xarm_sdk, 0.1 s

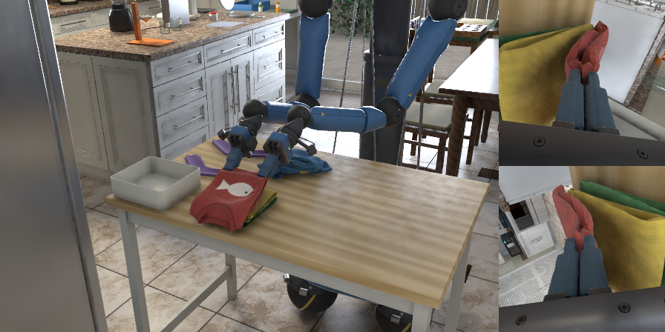R 631 -258 877, 85 6 -52, -52 2 -85, 6. L 635 -145 879, 85 -12 -52, 52 -2 85, 6. Base. Camera 1814 457 1505, -80 -44 -41, -47 88 -3
right.set_servo_cartesian([631.2, -258.0, 877.0, -121.4, 2.7, -87.6])
right.set_gripper_position(57)
left.set_servo_cartesian([635.3, -145.3, 878.8, 121.3, 2.8, 83.5])
left.set_gripper_position(55)
base.move(0.0, 0.0, 0.0)

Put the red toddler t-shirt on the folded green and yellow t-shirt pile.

right.set_servo_cartesian([617.8, -257.8, 867.8, -122.1, 2.6, -87.7])
right.set_gripper_position(63)
left.set_servo_cartesian([621.9, -145.1, 868.5, 121.7, 2.5, 83.5])
left.set_gripper_position(64)
